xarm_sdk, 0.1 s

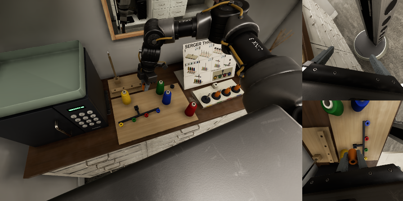R 531 -156 1085, -1 17 -98, -99 -13 -1, 25. L 123 202 909, -9 -66 -74, -57 65 -51, 110. Base. Head -22 57. Camera 115 -26 1621, 50 -20 -84, -37 -93 0
right.set_servo_cartesian([531.4, -155.9, 1084.9, -179.5, 10.1, -82.5])
right.set_gripper_position(194)
left.set_servo_cartesian([123.0, 202.0, 909.5, -145.8, -25.7, -155.0])
left.set_gripper_position(850)
base.move(0.0, 0.0, 0.0)
head.move(-21.9, 57.1)

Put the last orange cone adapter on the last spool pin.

right.set_servo_cartesian([510.4, -213.7, 1086.8, -180.0, 10.1, -75.7])
right.set_gripper_position(0)
left.set_servo_cartesian([122.8, 201.6, 909.6, -145.8, -25.7, -155.0])
head.move(-21.8, 57.1)
